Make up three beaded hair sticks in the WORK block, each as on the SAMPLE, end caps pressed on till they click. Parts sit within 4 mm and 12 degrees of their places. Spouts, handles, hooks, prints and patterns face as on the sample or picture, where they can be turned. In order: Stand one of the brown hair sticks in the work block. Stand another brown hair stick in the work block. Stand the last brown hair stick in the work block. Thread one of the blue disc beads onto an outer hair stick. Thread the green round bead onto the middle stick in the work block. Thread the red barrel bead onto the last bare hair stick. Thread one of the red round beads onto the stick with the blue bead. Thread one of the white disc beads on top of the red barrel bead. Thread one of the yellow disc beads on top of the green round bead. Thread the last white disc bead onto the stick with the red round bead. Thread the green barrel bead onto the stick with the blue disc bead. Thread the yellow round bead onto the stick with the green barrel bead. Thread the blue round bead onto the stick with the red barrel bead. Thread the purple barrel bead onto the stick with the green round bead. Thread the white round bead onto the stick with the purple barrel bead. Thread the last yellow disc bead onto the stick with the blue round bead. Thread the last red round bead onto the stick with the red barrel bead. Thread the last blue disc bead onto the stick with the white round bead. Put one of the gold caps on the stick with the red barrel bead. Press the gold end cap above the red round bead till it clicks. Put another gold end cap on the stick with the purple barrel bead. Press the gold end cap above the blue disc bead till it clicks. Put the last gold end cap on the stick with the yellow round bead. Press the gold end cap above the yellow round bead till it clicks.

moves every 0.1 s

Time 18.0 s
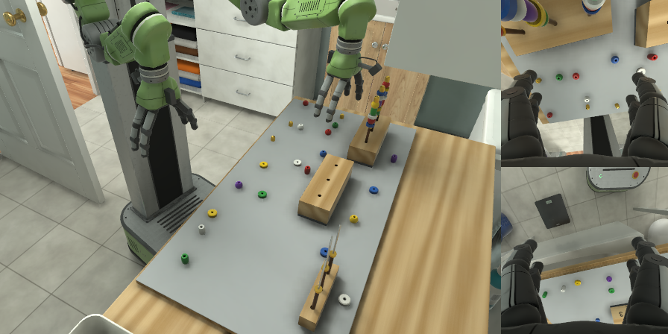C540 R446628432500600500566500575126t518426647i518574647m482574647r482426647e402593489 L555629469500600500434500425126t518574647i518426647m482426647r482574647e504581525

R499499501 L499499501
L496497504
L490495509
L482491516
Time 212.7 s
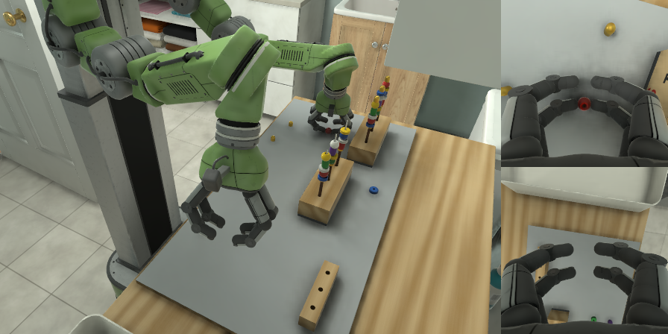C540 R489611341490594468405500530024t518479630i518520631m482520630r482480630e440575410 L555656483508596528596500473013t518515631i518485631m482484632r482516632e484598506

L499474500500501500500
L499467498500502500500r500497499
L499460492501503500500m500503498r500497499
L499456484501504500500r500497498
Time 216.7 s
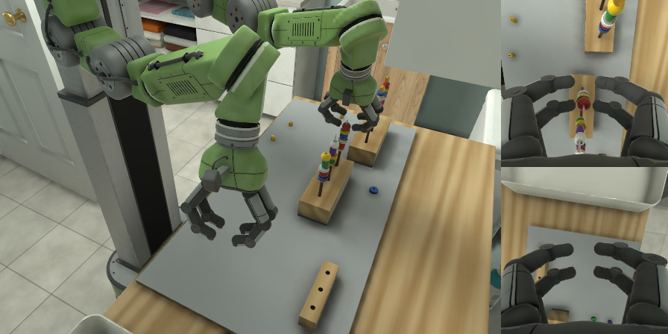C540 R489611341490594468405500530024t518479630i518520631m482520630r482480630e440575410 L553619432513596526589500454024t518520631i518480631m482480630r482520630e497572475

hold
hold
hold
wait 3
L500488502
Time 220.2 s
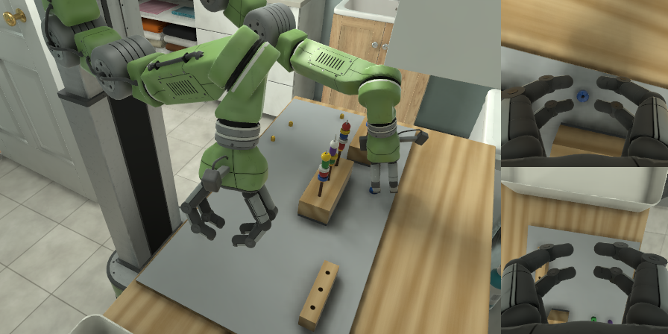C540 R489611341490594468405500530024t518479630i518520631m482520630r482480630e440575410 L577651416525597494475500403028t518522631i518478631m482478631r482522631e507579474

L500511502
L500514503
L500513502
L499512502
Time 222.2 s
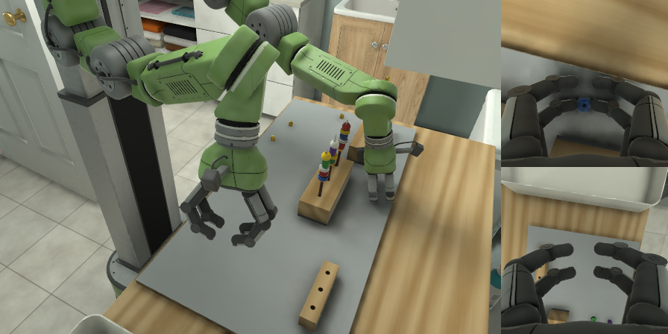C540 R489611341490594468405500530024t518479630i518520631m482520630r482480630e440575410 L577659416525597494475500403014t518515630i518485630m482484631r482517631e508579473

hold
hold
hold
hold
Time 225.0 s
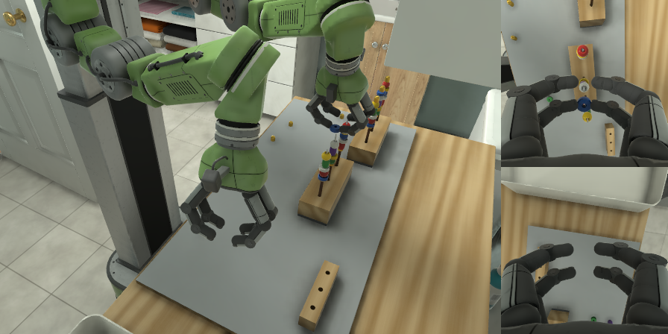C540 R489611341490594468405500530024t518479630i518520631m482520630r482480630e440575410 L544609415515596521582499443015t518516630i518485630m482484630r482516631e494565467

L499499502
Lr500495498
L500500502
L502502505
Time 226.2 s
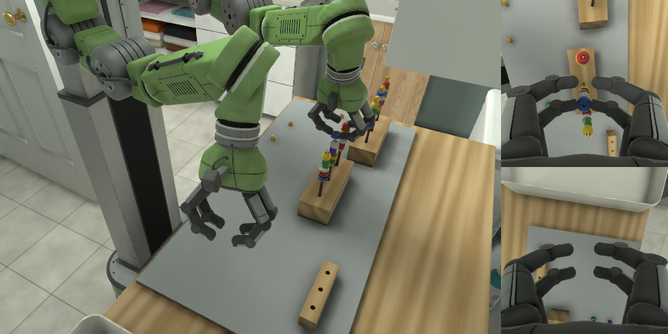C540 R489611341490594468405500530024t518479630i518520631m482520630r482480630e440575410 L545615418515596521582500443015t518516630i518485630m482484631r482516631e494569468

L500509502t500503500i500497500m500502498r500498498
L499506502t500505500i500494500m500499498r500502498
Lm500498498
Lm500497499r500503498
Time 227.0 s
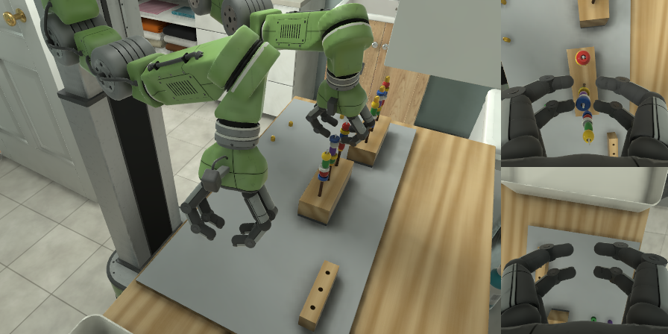C540 R489611341490594468405500530024t518479630i518520631m482520630r482480630e440575410 L545618418515597521582500443026t518521630i518479630m482479630r482520630e494571469

hold
hold
L499489501t500499500
L500479504t500494498i500508497m500508497r500492497
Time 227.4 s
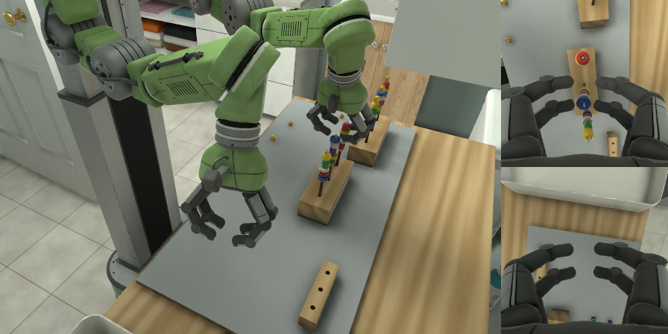C540 R489611341490594468405500530024t518479630i518520631m482520630r482480630e440575410 L545615418514597521582500443025t518520630i518479630m482479630r482521630e494570468

L504477519t500498500i500502500m500502500r500498500
L509483536500499500500t500496499i500506498m500506498r500494498
L512491546500498499500t500490495i500515492m500515492r500485492
L514498552501498500500t500499500i500502500m500502500r500498500
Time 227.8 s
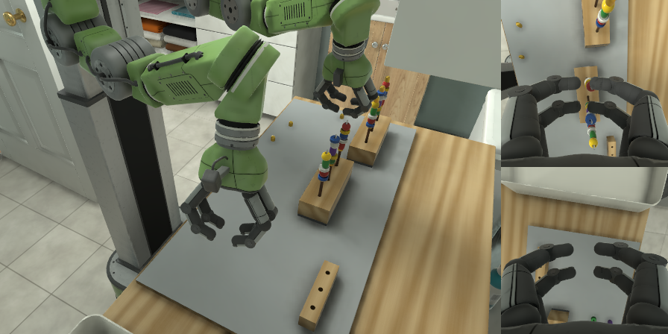C540 R489611341490594468405500530024t518479630i518520631m482520630r482480630e440575410 L550609433515597521583499445004t518511627i518491625m482491625r482509625e494568477

L515503553501498500500t500504503i500495504m500495504r500505504
L515505552501498500500
L514508551502498500500
L514511551502498500500t500501500
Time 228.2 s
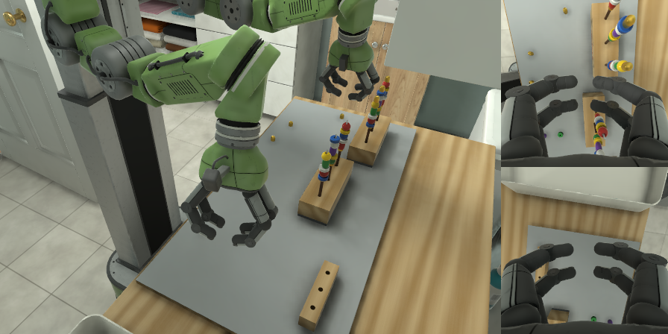C540 R489611341490594468405500530024t518479630i518520631m482520630r482480630e440575410 L555611453514596522585500447018t518517631i518483631m482484631r482516631e492572490

L513515550501498499500i500499500m500499500r500501500
L513518548501498499500
L513522547501498500500
L512524546501498500500
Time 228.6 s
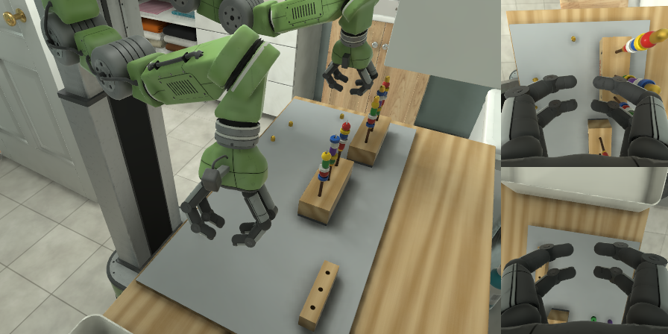C540 R489611341490594468405500530024t518479630i518520631m482520630r482480630e440575410 L562621476514596524586500449019t518518630i518483631m482483631r482517631e490579500

L512526544
L512527543501498499500
L511529542
L510532540501498499500
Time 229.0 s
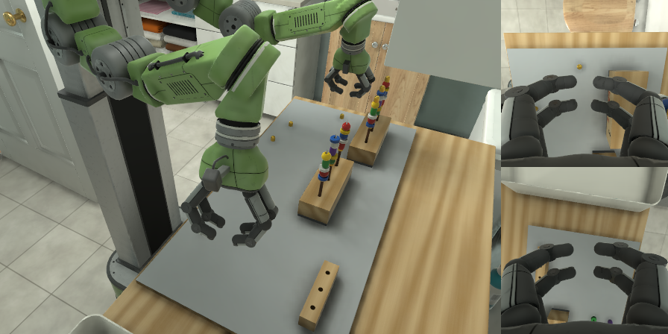C540 R489611341490594468405500530024t518479630i518520631m482520630r482480630e440575410 L567633495513596525587500452019t518518630i518482631m482483631r482517631e489587508

L509536535
L508538529501499499500
L504533518
L501524508500499499500
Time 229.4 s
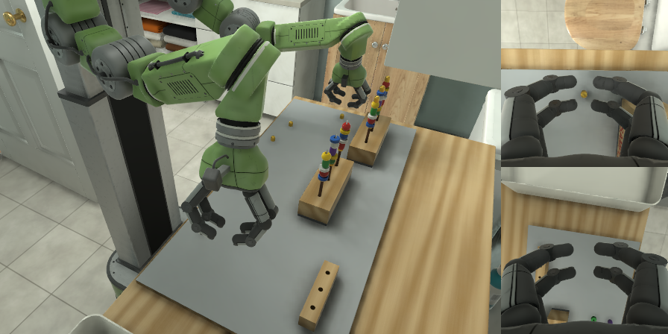C540 R489611341490594468405500530024t518479630i518520631m482520630r482480630e440575410 L570649505513596526588500453019t518518630i518482631m482483631r482517631e488594512

L500512502
hold
hold
hold
hold
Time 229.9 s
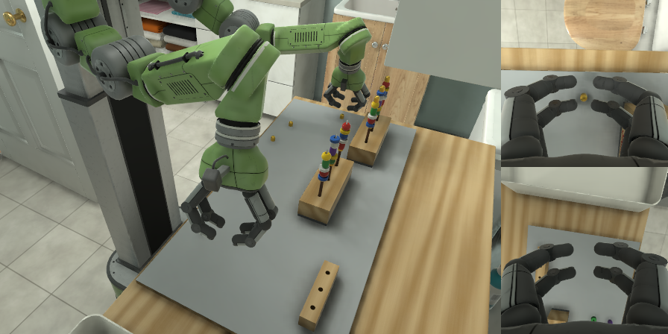C540 R489611341490594468405500530024t518479630i518520631m482520630r482480630e440575410 L570651505514596526589500454019t518518630i518482631m482483631r482517631e488595512

hold
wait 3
L499505500
L498511500
L498514500
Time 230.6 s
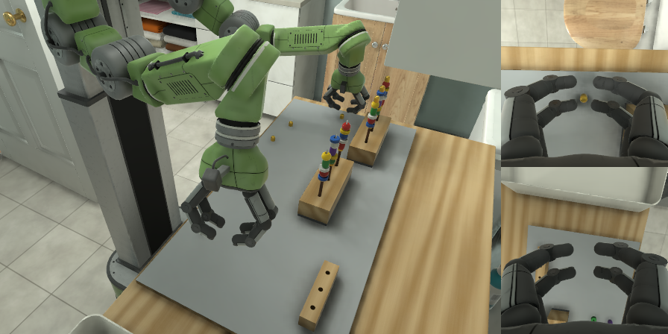C540 R489611341490594468405500530024t518479630i518520631m482520630r482480630e440575410 L570652505514596526589500454019t518518630i518482631m482483631r482517631e488596512

L499513500
L499511500
L499509500
L499505500500500500500
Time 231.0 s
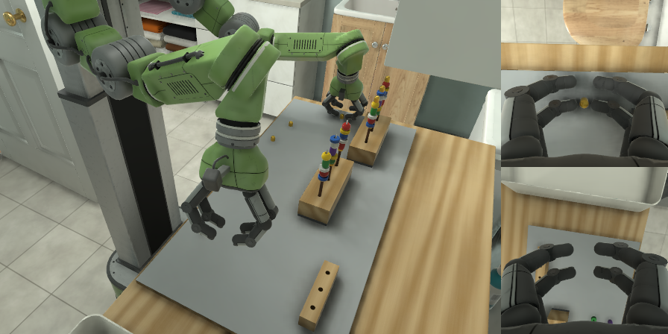C540 R489611341490594468405500530024t518479630i518520631m482520630r482480630e440575410 L570658505514596526589500454019t518518630i518482631m482483631r482517631e488597512

hold
L499500501
Lt500497500i500503500m500503500r500497500
Lt500495500i500505500m500505500r500495500
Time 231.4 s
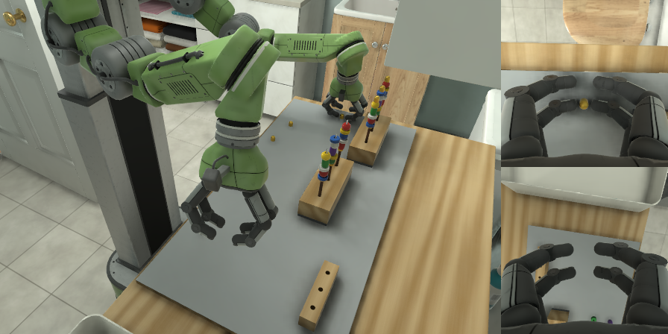C540 R489611341490594468405500530024t518479630i518520631m482520630r482480630e440575410 L570659505513596526589500454018t518517630i518483631m482483631r482517631e488598512

Lt500495500i500505500m500505500r500495500
Lt500499499i500504498m500503498r500497498
Lt500493495i500512492m500513492r500487492
Lt500487491i500520486m500521485r500479485
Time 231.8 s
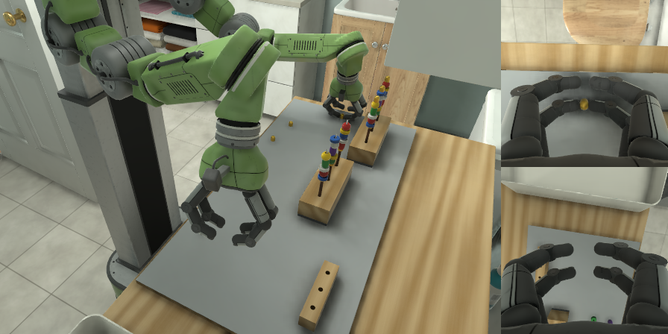C540 R489611341490594468405500530024t518479630i518520631m482520630r482480630e440575410 L570659505513596526589500454005t518511629i518491628m482488629r482512629e488598512

Lt500487492i500519487m500522485r500478485
Lt500494497i500511494m500519488r500481488
Lt500505505i500493505m500500502r500500502
hold
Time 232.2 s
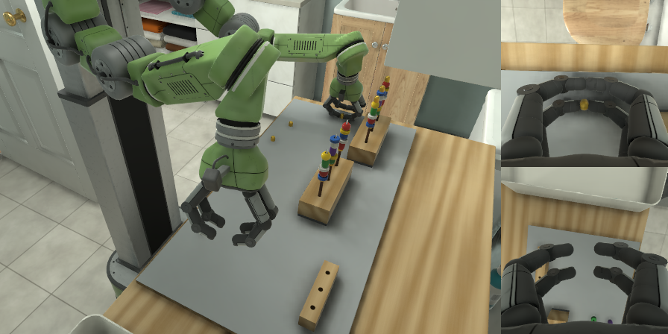C540 R489611341490594468405500530024t518479630i518520631m482520630r482480630e440575410 L570659505513596526589500454000t518508627i518495627m482488630r482512630e488598512

Lt500505503i500493504
Lt500502501m500501501r500499501
Lm500502500r500498500
hold
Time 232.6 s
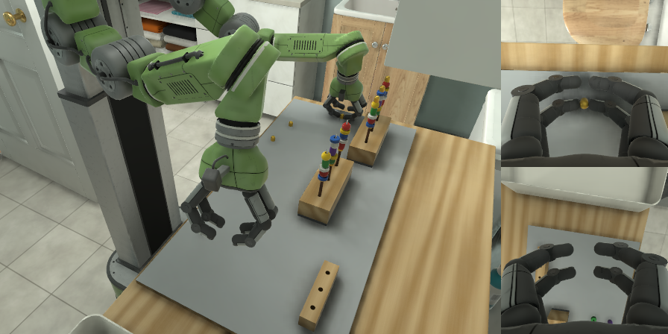C540 R489611341490594468405500530024t518479630i518520631m482520630r482480630e440575410 L570659505514596526589500454008t518512630i518488630m482487631r482513631e488597512

Lt500499500
L499499501m500503499r500497499
L499492501
L499483499
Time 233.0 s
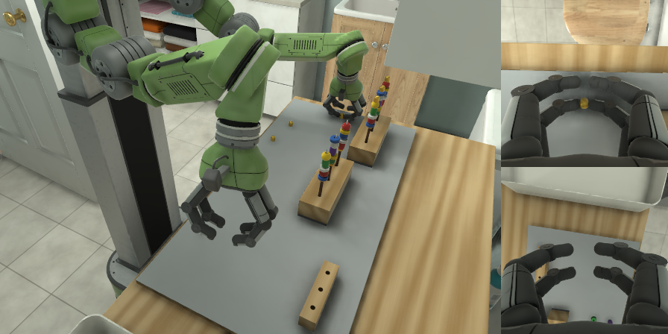C540 R489611341490594468405500530024t518479630i518520631m482520630r482480630e440575410 L570658505513596526589500454007t518511631i518488630m482487632r482513632e488597512

L495474492
L488469483
L482468474m500504498r500496498
L478469467
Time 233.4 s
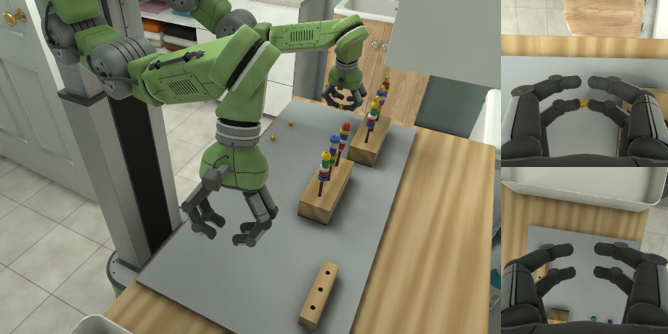C540 R489611341490594468405500530024t518479630i518520631m482520630r482480630e440575410 L566645498514596526589500454007t518511631i518488630m482487632r482513632e485594510

L476470463
L477471461r500496498
L479472459
L482472458m500505497
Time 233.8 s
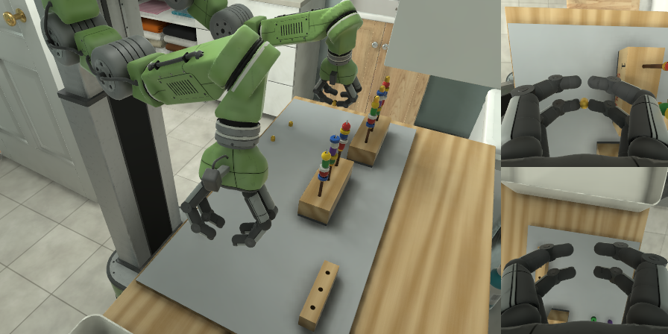C540 R489611341490594468405500530024t518479630i518520631m482520630r482480630e440575410 L556633481514596526589499454007t518511631i518488630m482487631r482512631e483589505

L485472457r500495497
L489473457
L493473456
L496473455
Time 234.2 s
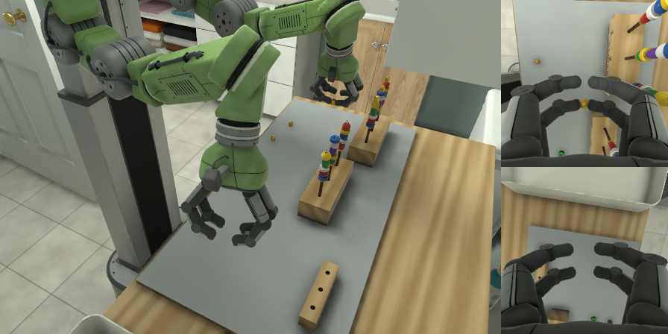C540 R489611341490594468405500530024t518479630i518520631m482520630r482480630e440575410 L551621462514596526589500454007t518511631i518488630m482488631r482512631e487580496

L499474454m500505497
L501475454
L501477454
L501481456
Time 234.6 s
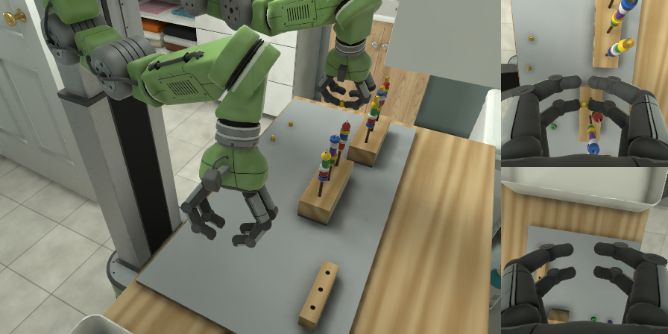C540 R489611341490594468405500530024t518479630i518520631m482520630r482480630e440575410 L552612444513595527589500454007t518511631i518488630m482488631r482512631e494569481

L501490466m500506497r500495497
L501500479
L500503491
Lr500494497
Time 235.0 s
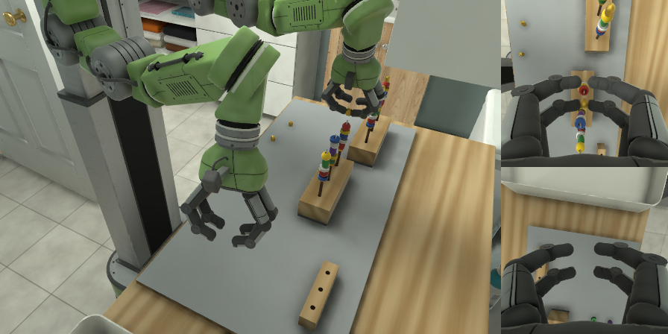C540 R489611341490594468405500530024t518479630i518520631m482520630r482480630e440575410 L552609430513595527589501454007t518511631i518488630m482488631r482512630e497565473

hold
hold
hold
hold
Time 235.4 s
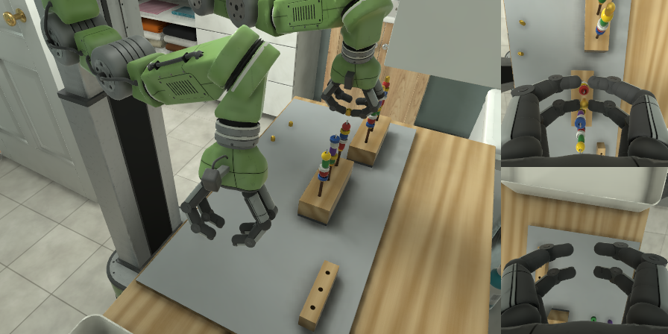C540 R489611341490594468405500530024t518479630i518520631m482520630r482480630e440575410 L552609430513596526589500454007t518511631i518488630m482488631r482512630e497566473

L500500502
Lm500507497
hold
hold
L500503505
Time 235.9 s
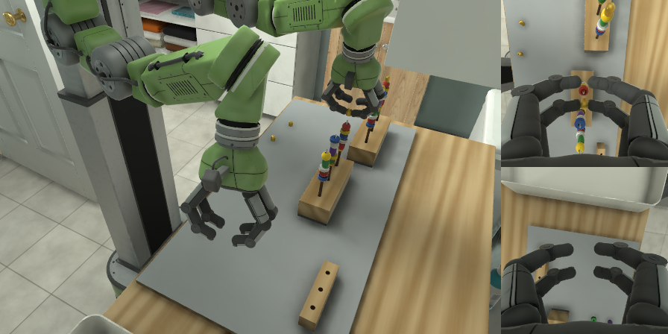C540 R489611341490594468405500530024t518479630i518520631m482520630r482480630e440575410 L553609430514596526589500454007t518511631i518488630m482488631r482512630e497566473

L501506508
L502507508r500493497e501503503
L502506506e501501502
L500506504e500503500
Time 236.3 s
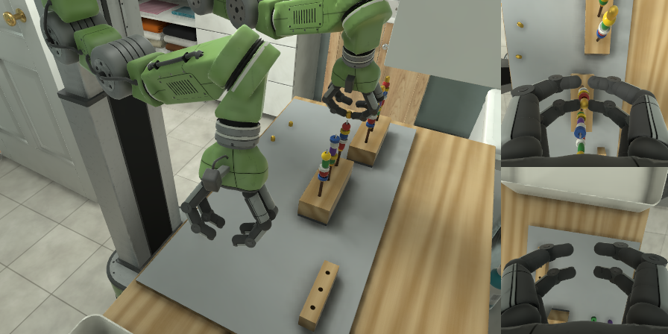C540 R489611341490594468405500530024t518479630i518520631m482520630r482480630e440575410 L553613433513596526589500454007t518511631i518488630m482488631r482512631e497567475

L499505502e500504499
L499504501e501503499
R499499501 L499505501t500503500i500497500m500504498r500496498
Lt500505500i500495500m500501498r500499498
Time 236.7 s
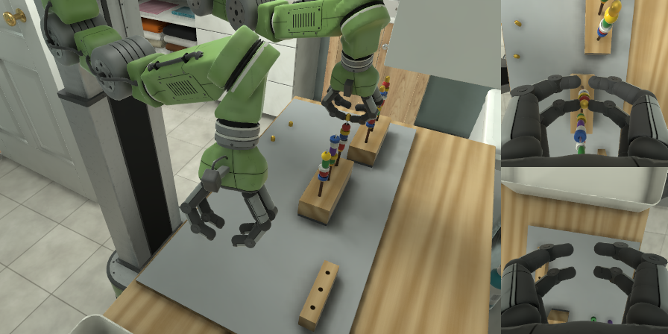C540 R489611341490594468405500530024t518479630i518520631m482520630r482480630e440575410 L553615433514596526589500454010t518513631i518487630m482488630r482512630e497569475

Lm500500498r500500498
Lm500499498
Lm500499499r500501499
Lm500499500r500501500
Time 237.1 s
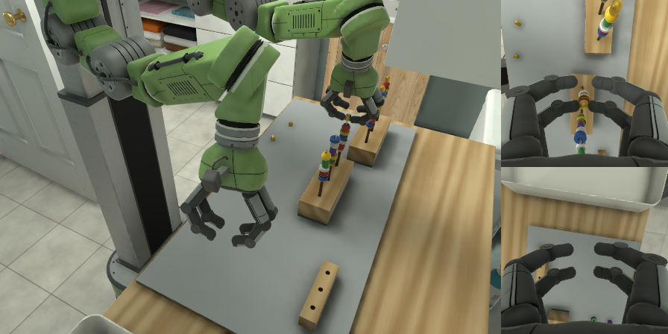C540 R489611341490594468405500530024t518479630i518520631m482520630r482480630e440575410 L553615433513596526589500454017t518516631i518483630m482486629r482513629e497569475

Lm500499500r500502500
Lm500498501r500502501
hold
Lm500498501r500502501
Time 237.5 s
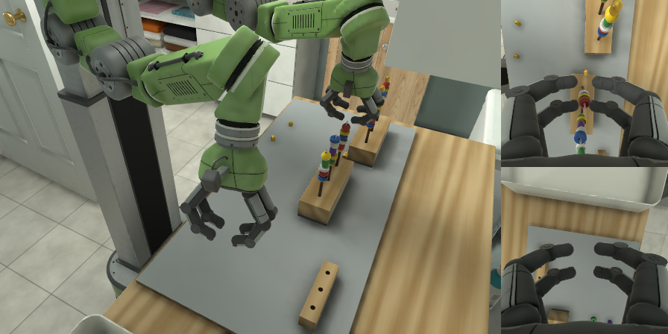C540 R489611341490594468405500530024t518479630i518520631m482520630r482480630e440575410 L553615433514596526589500454017t518516631i518483630m482485630r482515630e497569475

Lm500499501r500501501
Lm500499501r500501501
hold
L501500503499500501500t500501500i500499500m500499500r500501500
